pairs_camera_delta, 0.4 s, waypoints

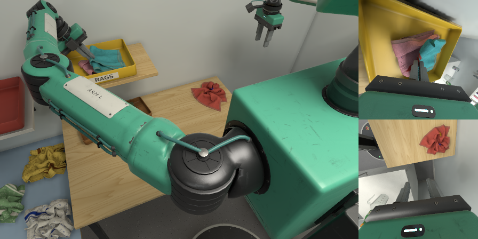R 347 -331 989, -1 67 75, -38 -69 61, 46. L -351 -249 933, 45 44 78, 80 -58 -14, 4. Base. Camera 921, 1 -67 -74

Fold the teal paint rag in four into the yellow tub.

R: rotation rx=+0.0 ry=+0.0 rz=+0.0 | L: position x=-4 y=+3 z=+1 rotation rx=+0.3 ry=+0.6 rz=-0.5 grip=+2 | base forward=+0 left=+0 turn_left=+0.0
